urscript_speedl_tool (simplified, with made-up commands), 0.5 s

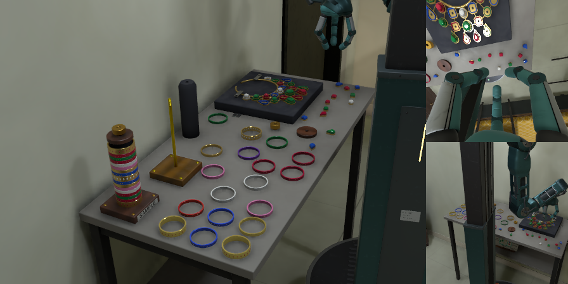R 341 551 1547, 0 100 0, 94 0 35, 36, tips 0 -26 152, 23 13 153, -23 13 152. Base. Camera 739, -2 49 87, 100 5 0

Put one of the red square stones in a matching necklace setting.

speedl(in_tool([0.005, 0.014, 0.058, 0.00, 0.00, 0.05]), a=5)
rq_move(194)
set_thumb([0.000, 0.000, 0.000])
set_index([0.000, 0.000, 0.000])
set_middle([0.000, 0.000, 0.000])
set_base([0.000, 0.000, 0.000])
